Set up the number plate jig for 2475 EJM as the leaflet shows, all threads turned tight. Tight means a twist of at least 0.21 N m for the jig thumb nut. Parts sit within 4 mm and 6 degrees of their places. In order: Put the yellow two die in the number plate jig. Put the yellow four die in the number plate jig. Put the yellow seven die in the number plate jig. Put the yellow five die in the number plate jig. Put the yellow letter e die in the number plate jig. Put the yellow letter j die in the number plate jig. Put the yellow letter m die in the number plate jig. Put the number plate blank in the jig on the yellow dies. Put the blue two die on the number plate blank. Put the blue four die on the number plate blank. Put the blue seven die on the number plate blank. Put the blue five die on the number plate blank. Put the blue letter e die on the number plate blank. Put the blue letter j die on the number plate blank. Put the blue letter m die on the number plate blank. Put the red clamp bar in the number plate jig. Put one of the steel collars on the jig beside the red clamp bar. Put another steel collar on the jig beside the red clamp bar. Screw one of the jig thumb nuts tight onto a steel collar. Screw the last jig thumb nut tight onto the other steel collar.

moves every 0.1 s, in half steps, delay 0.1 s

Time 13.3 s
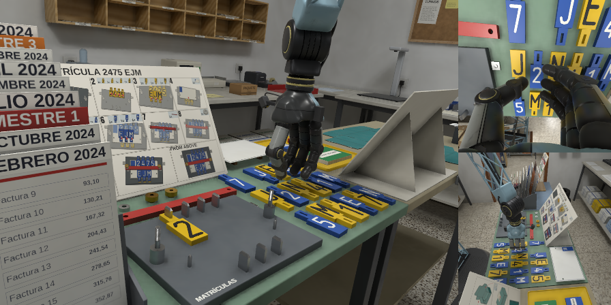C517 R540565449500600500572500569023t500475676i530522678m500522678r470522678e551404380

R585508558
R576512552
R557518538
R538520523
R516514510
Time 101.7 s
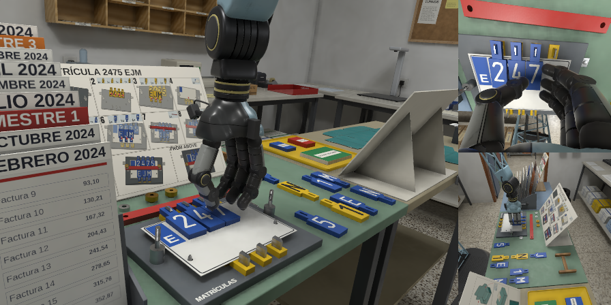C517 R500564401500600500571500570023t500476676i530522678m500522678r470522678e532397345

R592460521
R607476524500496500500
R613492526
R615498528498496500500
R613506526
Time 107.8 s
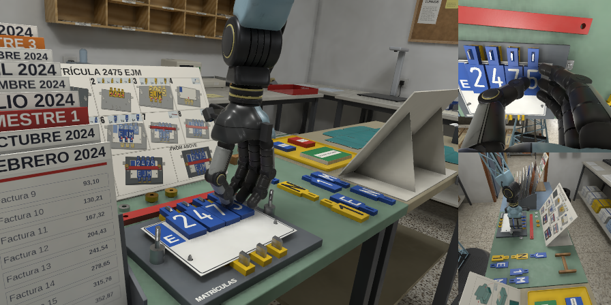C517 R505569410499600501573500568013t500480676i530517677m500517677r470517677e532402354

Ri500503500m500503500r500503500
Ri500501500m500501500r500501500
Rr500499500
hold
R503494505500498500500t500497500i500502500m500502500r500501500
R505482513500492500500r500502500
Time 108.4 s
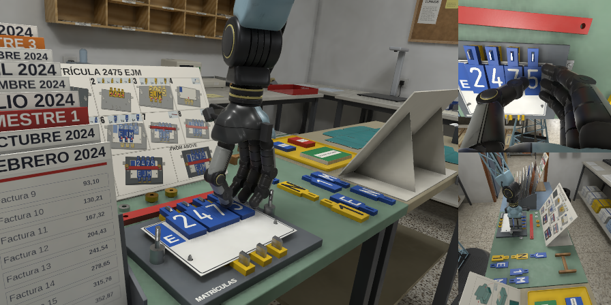C517 R505569410499600501573500568020t500477676i530521678m500521678r470521678e532402354

R511476533500476500500
R522480556500452500500t500499500
R533488569498430500500
R546494570498418500500
R552496561500416502500
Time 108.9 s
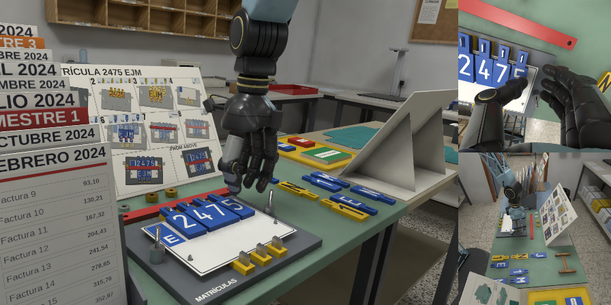C517 R511565422500600500541500591024t500475676i530523678m500523678r470522678e542400365

R556498552500414502500
R558498544500414500500
R557500538500414500500
R559500530500414500500
R559502528498414500500
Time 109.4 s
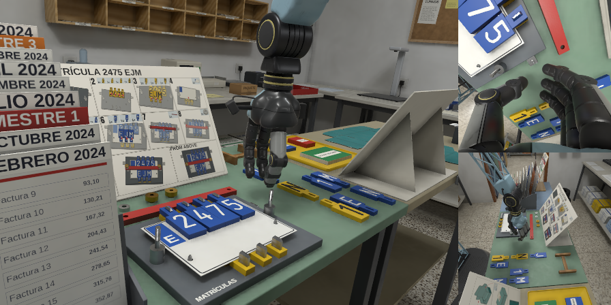C517 R527564435499600500459500591024t500475676i530523678m500523678r470523678e560399380

R560502524498414500500
R561502522500414500500
R562500518500414500500
R563500519500414500500
R566502517500412500500
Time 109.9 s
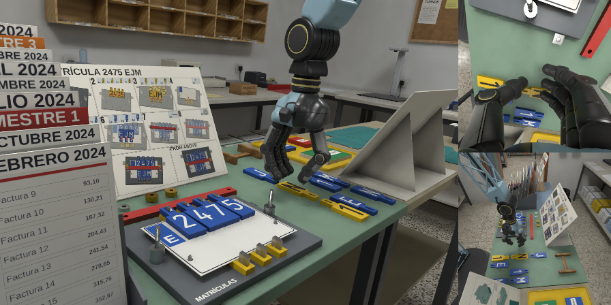C517 R541565440500600500410500543024t500475676i530523678m500523678r470523678e579398390

R569502514500412502500
R571502512498414502500
R573504511500414500500
R576506509500418500500
R576508507500422500500
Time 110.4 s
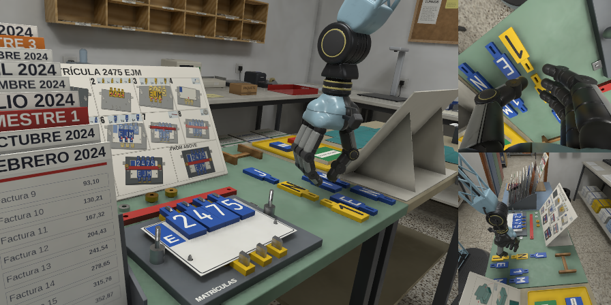C517 R559566443500600500406500467024t500475676i530523678m500523678r470523678e601399396

R570512508500436500500
R552520504500456500500
R529518500500474500500
R513510499
hold
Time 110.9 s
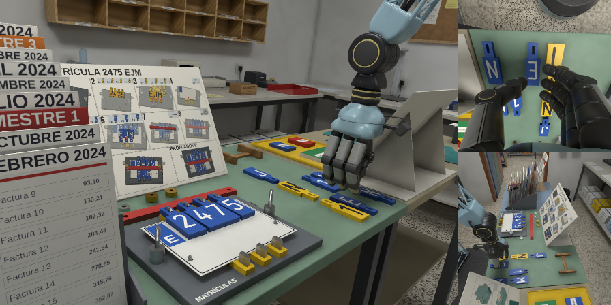C517 R572569444500600500428500430024t500475676i530523678m500523678r470523678e612401399

R500500500
hold
hold
R500510500
R500520500500500502500
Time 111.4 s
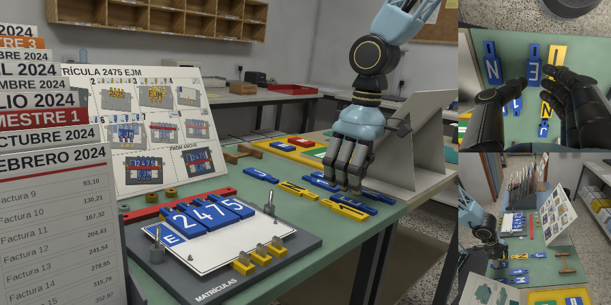C517 R572570444500600500428500431024t500475676i530523678m500523678r470523678e612402400

R500528500
R500526500
R500520500
R500514500t500502500i500499500m500499500r500498500
R500510500t500505500i500495500m500495500r500495500
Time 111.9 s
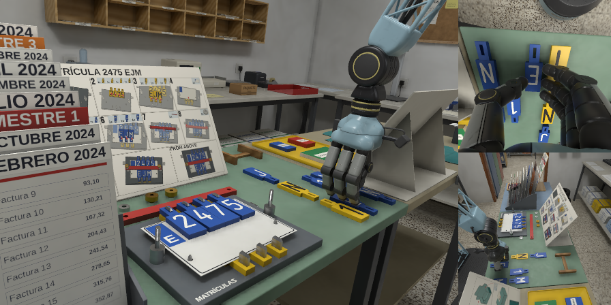C517 R572576445499600500428499431024t500475676i530523678m500523678r470522678e611406403

R500508498r500495500
Rt500505500i500495500m500495500r500495500
Rt500505500i500495500m500495500r500495500
R500502500t500505500i500495500m500495500r500494500
Rt500505500i500495500m500500499r500494500
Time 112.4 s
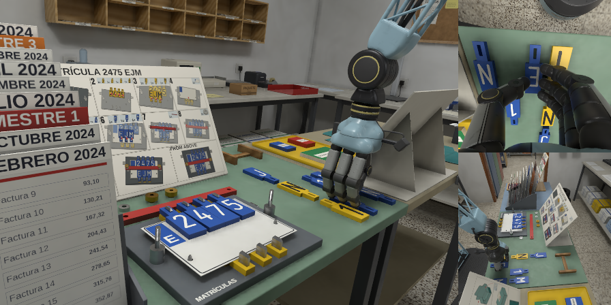C517 R572576444499600500428499430012t500481676i530517678m500517678r470516679e610406403

Rt500501499i500499499m500499499r500499499
Rt500512495i500493497m500493498r500493497
R500502500t500524488i500487494m500487495r500487494
R498486498t500532483i500482492m500482493r500482492
R494470492
R480458471
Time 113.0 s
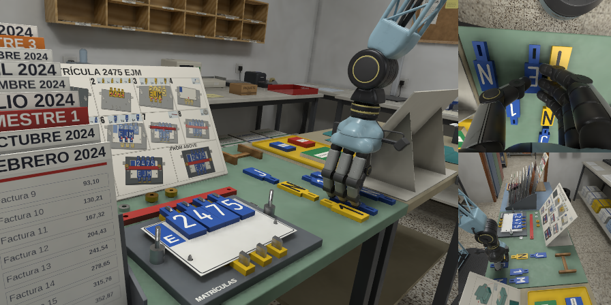C517 R572574444499600500428499431012t500481676i530517678m500517678r470516679e611404401

R463460444
R447468426
R437476418
R433484415
R431486415
